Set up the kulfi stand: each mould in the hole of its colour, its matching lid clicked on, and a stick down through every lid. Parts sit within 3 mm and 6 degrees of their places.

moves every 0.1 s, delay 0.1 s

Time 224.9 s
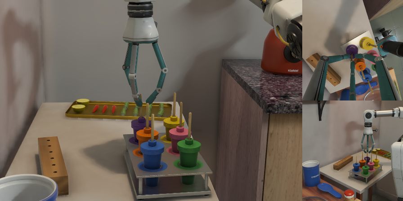C516 R495586542503600499564497423021t500483700i514509700m486508700e555509608

R505471497t500493500m493504500
R513465493
R521464488
R526468486
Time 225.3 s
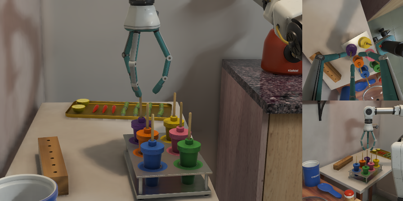C516 R497578541502600498564497423045t500471700i525514700m475514700e556506607

R526475486
R521483489
R514489492
hold
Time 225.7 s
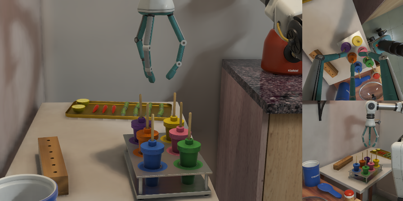C516 R505568537502600499564498423045t500471700i525515700m475514700e559503607

R504497498
R502499499
hold
hold
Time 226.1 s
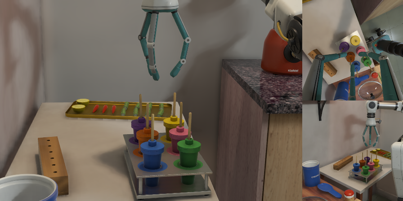C516 R506567536503600499564497423045t500471700i525515700m475514700e559502607

hold
hold
hold
hold
